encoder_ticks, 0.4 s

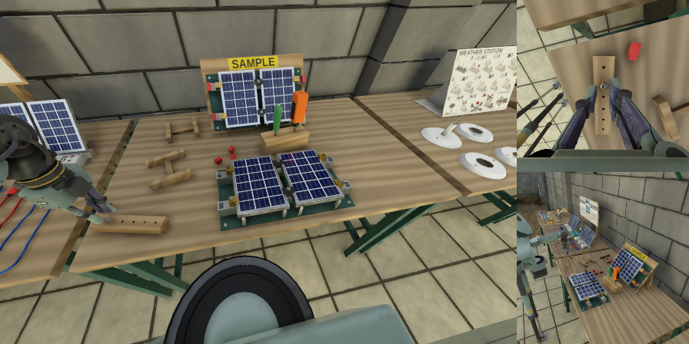R joints -104 101 77 107 -104 -100 98, 528 350 929, 0 0 -100, 97 -23 0, 20. Torso joints 613. Base. Head -11 49. Camera 232 -16 1340, 65 -13 -75, -20 -98 0
864,3195,2919,3266,861,914,3162,20,613,0,0,2048,1919,2601

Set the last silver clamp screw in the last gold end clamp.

859,3173,2934,3281,884,930,3159,8,613,0,0,2048,1919,2601
